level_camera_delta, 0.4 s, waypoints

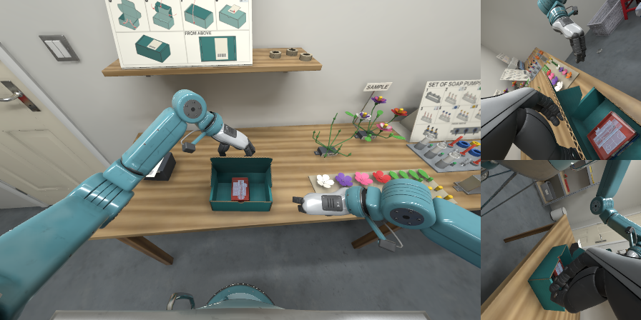R 186 440 220, -5 87 48, -100 -6 1, 0, tips 14 43 123, 22 52 125, 4 50 125. L -15 387 354, 0 99 13, -100 0 -2, 50, tips 15 -14 124, 21 -79 125, 4 -79 125. Base. Head 0 48. Camera 586, 0 74 67, 100 0 0

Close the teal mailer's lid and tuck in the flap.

R503499496488501497500t500502499i500498499m501500500 L500543492498500500499t500500500i500500500 B500500500 E500499
